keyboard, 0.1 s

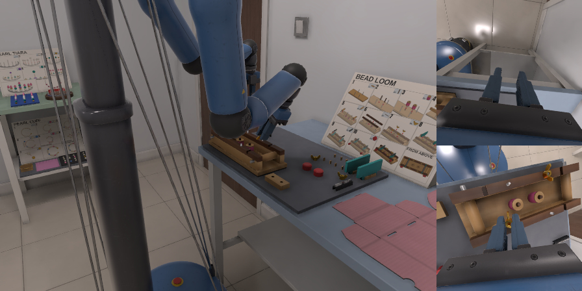R 140 402 1039, -36 91 21, -39 -35 85, 14. L 127 396 1468, 1 100 0, 89 -1 45, 29. Base. Camera 515, -1 39 92, 100 2 0

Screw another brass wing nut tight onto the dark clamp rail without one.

R> d1 r5 w6 i2 e1 j3 x14 L> d1 r3 s9 k1 e1 l1 x9
